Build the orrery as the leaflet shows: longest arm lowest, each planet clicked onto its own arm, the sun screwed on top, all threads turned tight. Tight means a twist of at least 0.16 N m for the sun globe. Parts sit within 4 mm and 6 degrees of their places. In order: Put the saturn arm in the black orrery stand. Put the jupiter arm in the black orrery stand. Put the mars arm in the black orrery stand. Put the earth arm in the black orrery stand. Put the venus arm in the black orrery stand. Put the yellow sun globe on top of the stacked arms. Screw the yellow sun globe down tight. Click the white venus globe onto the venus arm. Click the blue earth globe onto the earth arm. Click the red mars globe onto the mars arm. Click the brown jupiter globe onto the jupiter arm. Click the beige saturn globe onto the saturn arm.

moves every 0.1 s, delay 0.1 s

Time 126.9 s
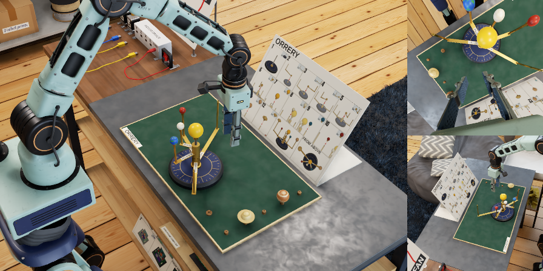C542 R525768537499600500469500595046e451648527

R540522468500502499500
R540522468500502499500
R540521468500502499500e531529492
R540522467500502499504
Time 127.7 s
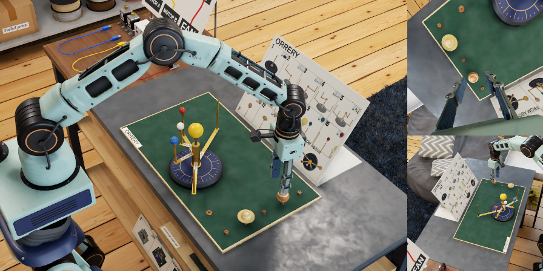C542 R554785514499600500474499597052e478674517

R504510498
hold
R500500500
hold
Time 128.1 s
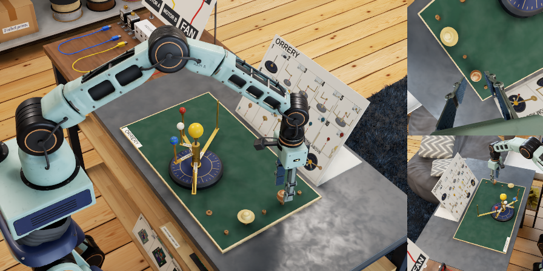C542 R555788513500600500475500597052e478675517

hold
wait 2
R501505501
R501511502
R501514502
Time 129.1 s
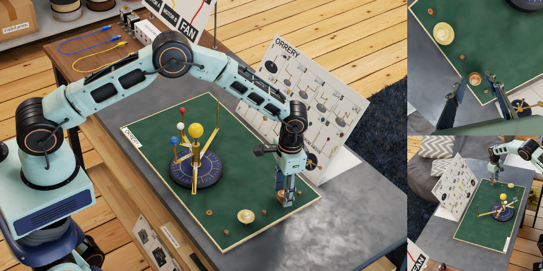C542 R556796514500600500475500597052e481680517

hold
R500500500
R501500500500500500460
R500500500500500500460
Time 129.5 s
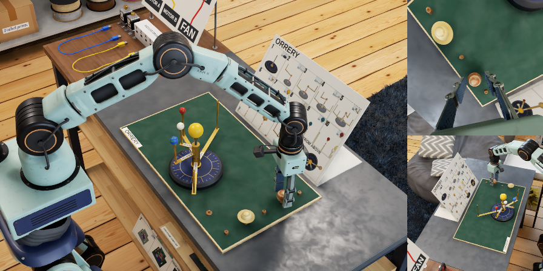C542 R556796514500600500475500597050e481680517

R500500500500500500460
R500500500500500500460
hold
hold
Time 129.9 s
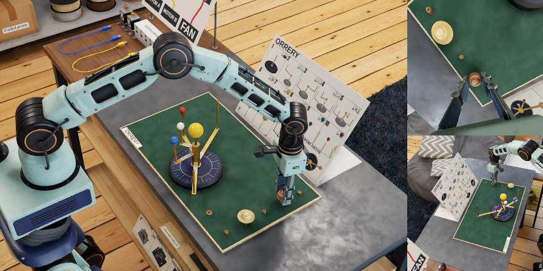C542 R556796514500600500475500597032e481680517

hold
hold
R500494500
R499485500
R495473500500502500500
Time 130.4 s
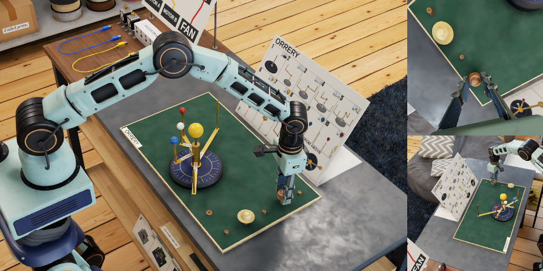C542 R556793514500600500475500597032e480678517

R488466500500504500500
R472468500500506501500
R457474499500507501500
R450477499500507501500
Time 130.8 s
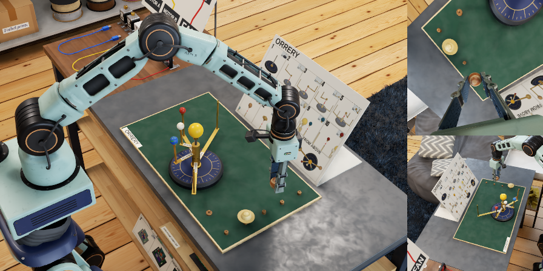C542 R542779514501600500484500599032e470663518

R449478500500507501500
R448479500499507501500
R449480500499506502500
R448480500500506502500
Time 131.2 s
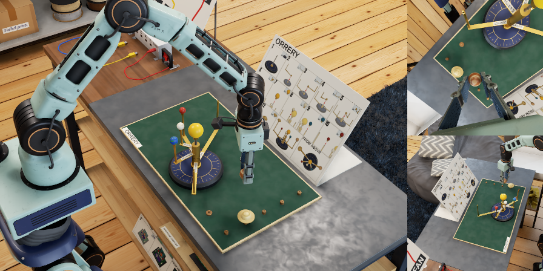C542 R520770514501600500493500600032e453647519

R449479499500507501500
R450479499500507501500
R455482500500506502500
R465487500500504502500
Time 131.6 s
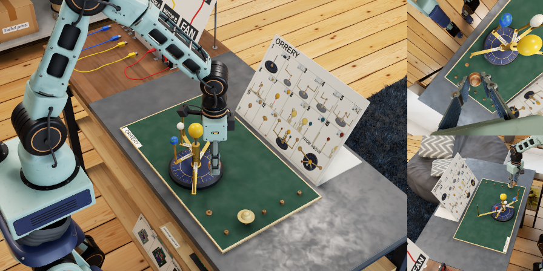C542 R499762514501600500503500600032e434635514

R477491500500503501500
R489495500
hold
hold
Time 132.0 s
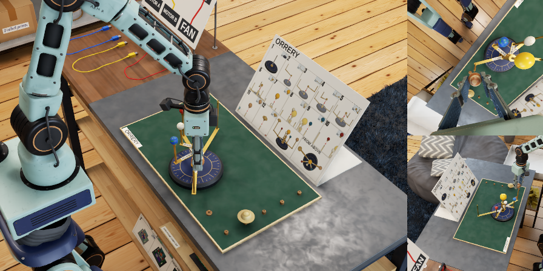C542 R495760513500600500505500600032e428633512

hold
hold
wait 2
R496501500501500500500
R491503500502500500500
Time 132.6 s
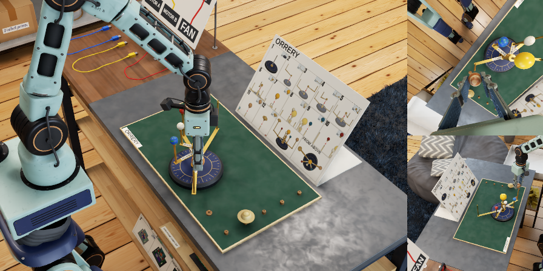C542 R495760514500600500505500600032e428633511

R492503500502500500500
R495503501
R499503501
R500504500
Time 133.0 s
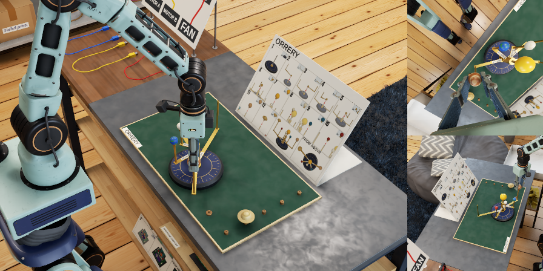C542 R492761514500600502505498600032e427632511

R500504499
R500504500
R500505499501500500500
R500505498502500500500
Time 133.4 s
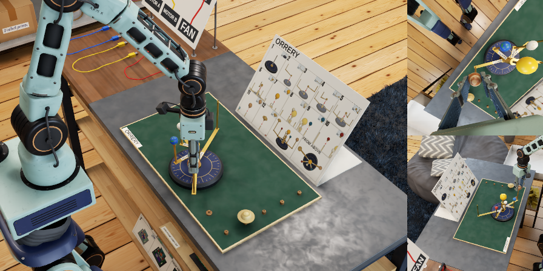C542 R492763514500600503505497600032e428633511

R500505498
R500505498501500500500
hold
hold
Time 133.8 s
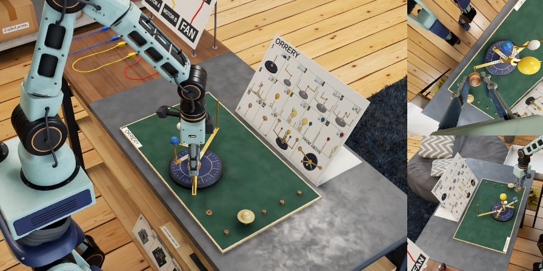C542 R492765513500600506505494600032e430633511

hold
R500504499500500500500
R500506498501500500500
R499508498501500500500
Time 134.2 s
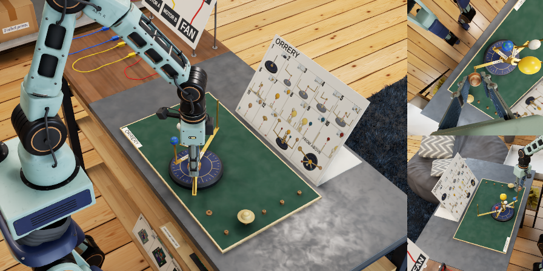C542 R492765513500600507505493600032e430633510

R499508498501500500500
R499510498
R499510498500500501500
R499510499500500501500
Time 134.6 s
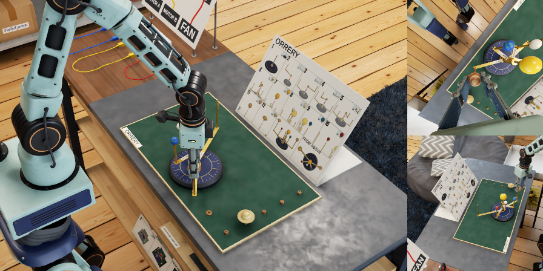C542 R492767512501600509505491599032e431633510

hold
hold
hold
R499503502498500500500
R499499503497500500500
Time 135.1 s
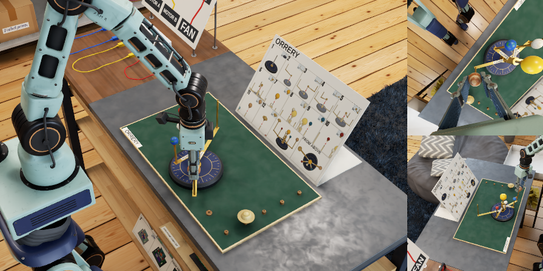C542 R492767512501600509505491600032e431633510

R500496504497500501500
R500494504497499501500
R500493503498499500500
R500493502499500500500
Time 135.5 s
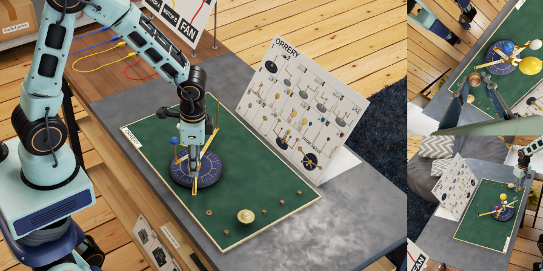C542 R492764514501600502504498600032e429633511

hold
hold
hold
R500499499
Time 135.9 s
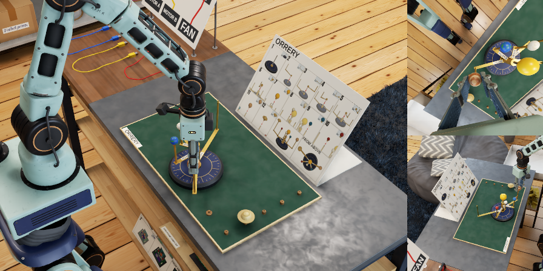C542 R492764514500600502504498600032e428633512

R500501499501500500516
hold
hold
R500500500
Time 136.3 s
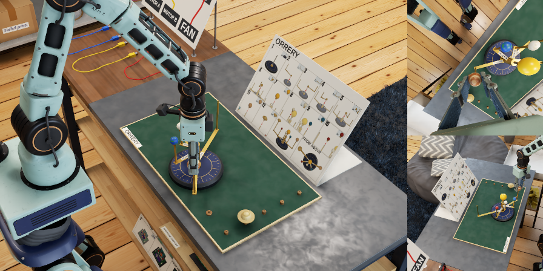C542 R492764514500600503504497600032e429633511

hold
hold
hold
hold
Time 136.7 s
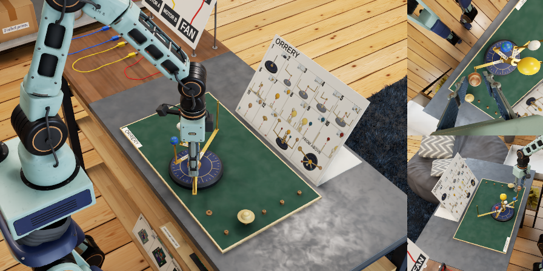C542 R492764514500600503504497600048e429633511

hold
hold
R500493500
R500484500500501500503
R502476499499505500500
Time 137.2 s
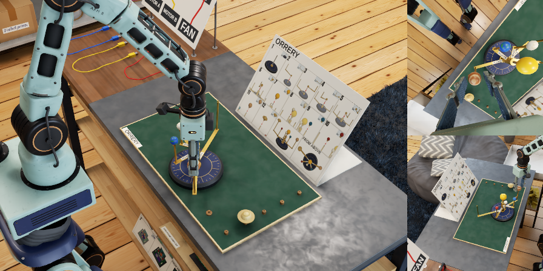C542 R492759514500600502506498600051e426632510

R507474496499509500504
R516491491499511501500
R525512487500513501503e527510516
R531527485500513500500
